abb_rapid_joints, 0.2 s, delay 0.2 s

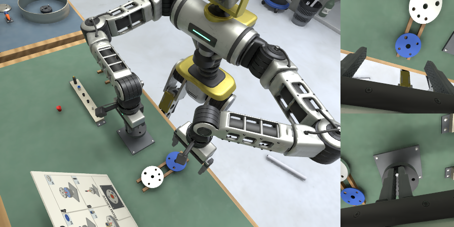R joints 80 13 -82 88 -100 95 -95, 439 2 92, 0 0 -100, -18 -98 0, 6. L joints 98 57 -98 118 -87 87 -125, 386 220 123, 0 0 -100, -10 -100 0, 110. Torso joints 431. Base. Camera 699 308 756, -50 -31 -81, -67 73 14
T_ROB_R: MoveAbsJ [80.2,12.7,-82.0,88.1,-100.0,95.4,-95.3], vmax, fine, tool0;
T_ROB_R: g_MoveTo 6.5;
T_ROB_L: MoveAbsJ [97.7,57.1,-97.7,117.9,-86.8,86.8,-125.1], vmax, fine, tool0;
T_ROB_L: g_MoveTo 110.0;
Set_torso [430.5];
Set_base [0.0,0.0,0.0];

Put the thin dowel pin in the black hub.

T_ROB_R: MoveAbsJ [80.3,12.7,-82.0,88.1,-100.0,95.4,-95.2], vmax, fine, tool0;
T_ROB_R: g_MoveTo 26.5;
